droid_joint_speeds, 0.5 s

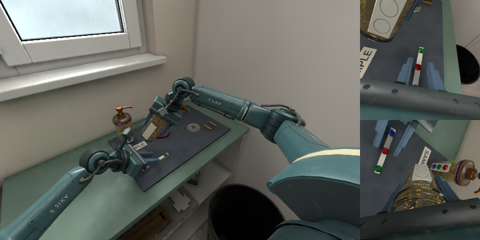R joints 62 49 -57 91 -96 69 -108, 566 -201 119, 31 46 -83, 52 64 56, 65. L joints 49 9 -63 81 -111 48 -28, 487 -157 46, 15 -80 -58, -98 -18 0, 30. Torso joints 377. Base. Head -31 36. Camera 105 -45 501, 69 -42 -59, -51 -86 0

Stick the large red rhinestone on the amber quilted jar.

[-0.36, 0.25, 0.23, 0.12, 0.31, -0.45, 0.45, 0.47, -0.02, -0.03, -0.01, -0.07, 0.02, -0.03, -0.06, 0.98, 0.000, 0.000, 0.000, 0.000, 0.00, 0.00]
